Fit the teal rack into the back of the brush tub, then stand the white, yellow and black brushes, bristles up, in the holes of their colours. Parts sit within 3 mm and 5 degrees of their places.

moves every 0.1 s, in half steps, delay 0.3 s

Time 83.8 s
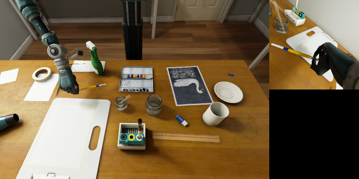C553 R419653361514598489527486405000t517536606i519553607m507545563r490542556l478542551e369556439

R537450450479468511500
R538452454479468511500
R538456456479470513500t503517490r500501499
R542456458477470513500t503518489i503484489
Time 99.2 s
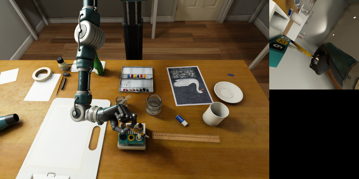C553 R493625301563490423574479564000t520537606i519554608m507545562r490543555l478542551e451587389

R493488516e410534533
R495486518
R499484514
R499486514
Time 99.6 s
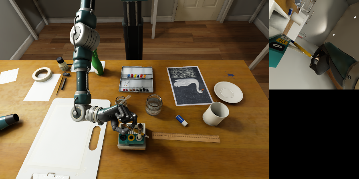C553 R493624301563490423574479564000t520537606i519554608m507545562r490543555l478542551e436593394

R495482514
R493478516t499513493i504484488
R491474518t498508496i503488491m500501499l500500499
R491472520t497506497i502490492
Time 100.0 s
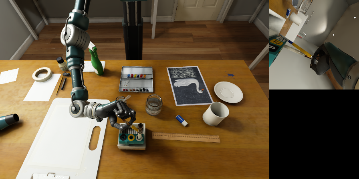C553 R491620304563491423574479564000t519537606i519554608m507545562r490543555l478542551e428595397

R491468520502500500500
R491468522504498502500t499507497i502490493m500499501
R491462524506498506500
R491460526508498508500
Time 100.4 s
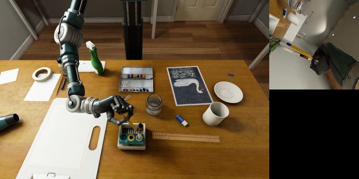C553 R489616307563491423574479564000t517536606i520553608m507546561r490543555l478542550e419595402

R489458527509496510500
R491460526509496510500
R495470522506498508500
R497480516504498504500
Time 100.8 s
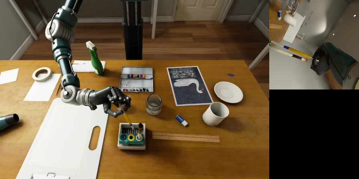C553 R487608312564497424574478563000t516536606i519553608m507545562r490543555l478542550e408591405

R500490508
hold
hold
R502498502500500500500
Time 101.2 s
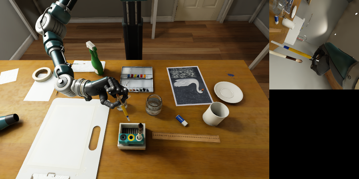C553 R486603315566504425574479564000t516536606i519553608m507545562r490543555l478542550e402588407

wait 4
R502500500
hold
Rt502508497l501500501
hold
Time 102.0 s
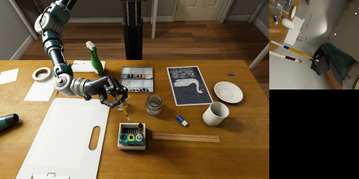C553 R486603315566504425574479564000t516536606i519553608m507545562r490543555l478542550e402588407

hold
R482510503508502504500t501506498i502492494
R460524506516506507500t501505498
R436536509524508509500t501504499i501493495
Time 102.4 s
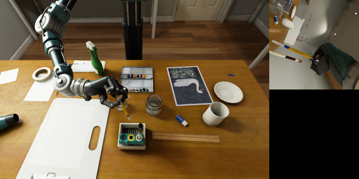C553 R486603315566504425574479564000t517536606i519553608m507545562r490543555l478542551e403588406

R424546510531510510500i500494495
R418550508535512510500i500494496
R420548508535512510500
R424544508535514510500t501504499i501495496
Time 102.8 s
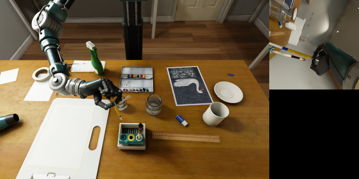C553 R476609316562517424578474557000t517535606i519553608m507545562r490543556l478542551e396585410

R430542508535514510500
R438538507534516508500
R444536505534516508500
R452532507534518508500
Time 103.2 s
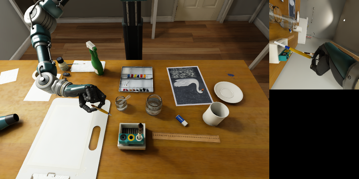C553 R459620317553540425584467542000t517535607i519554608m507545562r490543556l478542551e390580414

R458528504534518506500i501495497m500500501r500500501
R464524504532518506500e492476494
R468524504532518508500e494472492
R472520503532520508500e494474492
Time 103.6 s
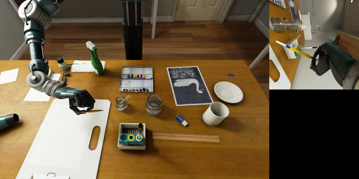C553 R447629319542561432590463522000t517535607i519554608m507545562r490543556l478542551e386576416

R474520503532520508500e497476490
R476518503530520506500e499476488
R478516501530520508500e503476484
R480516501532520508500e505474484
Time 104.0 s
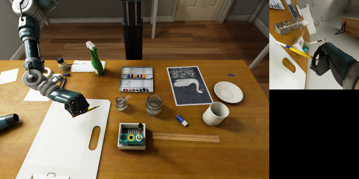C553 R439635319530577444593464501000t518535607i519554608m507545563r490543556l478542551e385570414

R482516501530522508500
R484516501531522510500
R484514501531522510500
R486512501531522510500
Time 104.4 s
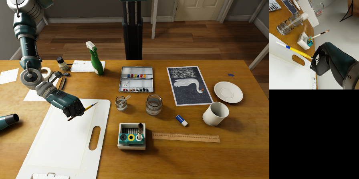C553 R434639320519590460593471480000t518535607i519554608m507545563r490543556l478542551e385565411

R486514501531522510500
R488512501531520510500
R488512501529518511500t500504498
R490508499522516509500
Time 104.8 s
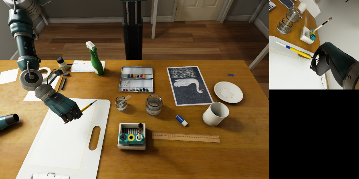C553 R430643320508597479590484460000t518535607i519554608m507545563r490543556l478542551e388559406

R492506500516514507500
R496502502510508503500
hold
hold
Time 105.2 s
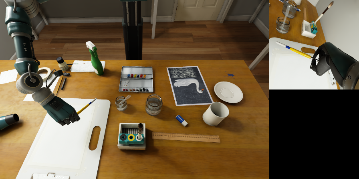C553 R427646321500600499584499446000t517535607i519554608m507545563r490543556l478542551e393555400

R502500502
R502508502e504512498
R502524504e502528498
R502540504e502546500
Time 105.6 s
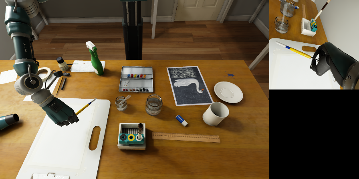C553 R426647321500600500583500445000t517535607i519554608m507545563r490543556l478542551e394555400

R502550502e504554498
R502550502e506554498
R502544502e504548498
R502538502e502546500
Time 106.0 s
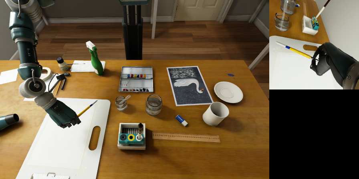C553 R426656321500600501583500445000t517535607i519554608m507545563r490543556l478542551e394563399

R502536502e502542500
R502526504e498534500
Re498520500
hold
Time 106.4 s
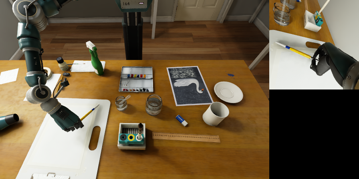C553 R426664321500600500583500445000t517535607i519554608m507545563r490543556l478542551e394572399

hold
hold
hold
R502500502
